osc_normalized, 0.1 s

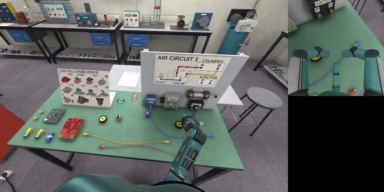R 591 67 105, 63 -10 -77, -37 -91 -18, 35, tips 0 -26 136, 22 13 137, -22 13 137. Base. Head 41 46. Camera 91 52 772, 53 45 -72, 65 -76 0

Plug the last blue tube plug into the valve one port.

[0.039, -0.082, -0.015, -0.084, 0.071, -0.026, 0.53, 0.000, 0.000, 0.000, 0.000, 0.000, 0.000, 0.000, 0.000, 0.000, 0.000, 0.000, 0.000, 0.000, 0.000]
